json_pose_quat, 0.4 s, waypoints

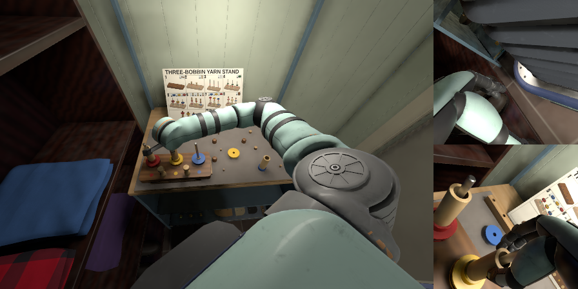R 478 -126 960, 0 0 -100, 97 -26 0, 22, tips 13 21 104, 20 56 104, 5 56 105. L 39 247 466, -25 13 -96, -85 44 28, 81, tips 13 10 103, 18 -89 104, 3 -90 105. Base. Head -36 48. Camera 86 -46 1435, 50 -39 -77, -58 -81 4
{"right": {"position": [0.478, -0.126, 0.960], "rotation": [0.002, 0.792, 0.610, -0.001], "gripper": 0.022, "thumb": [0.013, 0.021, 0.104], "index": [0.020, 0.056, 0.104], "middle": [0.005, 0.056, 0.105]}, "left": {"position": [0.039, 0.247, 0.466], "rotation": [0.075, 0.514, -0.846, -0.122], "gripper": 0.081, "thumb": [0.013, 0.010, 0.103], "index": [0.018, -0.089, 0.104], "middle": [0.003, -0.090, 0.105]}, "base": [0.000, 0.000, 0.000], "head": [-0.621, 0.836]}

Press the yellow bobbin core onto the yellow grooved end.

{"right": {"position": [0.478, -0.127, 0.956], "rotation": [0.002, 0.786, 0.618, -0.002], "gripper": 0.029, "thumb": [0.013, 0.018, 0.105], "index": [0.020, 0.059, 0.104], "middle": [0.005, 0.060, 0.105]}}
